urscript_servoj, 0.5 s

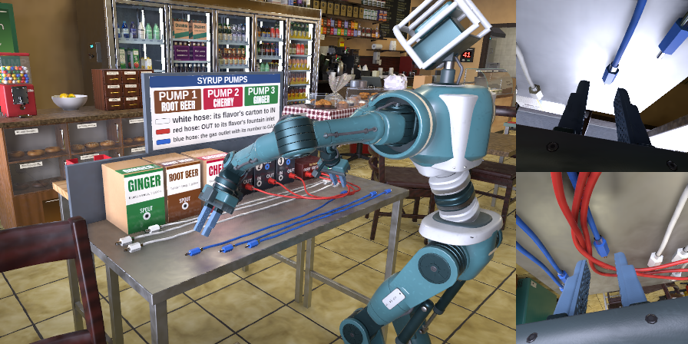R joints 90 2 -114 87 -96 100 -11, 419 -68 861, 7 -57 -82, 99 11 0, 28. L joints 92 81 -116 95 -127 77 -64, 393 598 861, 3 57 -82, -100 2 -2, 28. Torso joints 388. Base. Camera -480 1197 1326, 71 -65 -27, -68 -74 2
servoj([1.5697, 0.0329, -1.9937, 1.5200, -1.6692, 1.7478, -0.1847]) # right
rq_move(189) # right
servoj([1.6018, 1.4065, -2.0259, 1.6643, -2.2116, 1.3438, -1.1173]) # left
rq_move(189) # left
set_torso([0.388])
set_base([0.000, 0.000, 0.0000])

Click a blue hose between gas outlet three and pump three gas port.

servoj([1.5510, 0.0674, -2.0229, 1.5368, -1.7065, 1.7121, -0.2026]) # right
rq_move(198) # right
servoj([1.5802, 1.4151, -2.0345, 1.6525, -2.2222, 1.3094, -1.1141]) # left
rq_move(203) # left
set_base([0.000, 0.000, -0.0001])
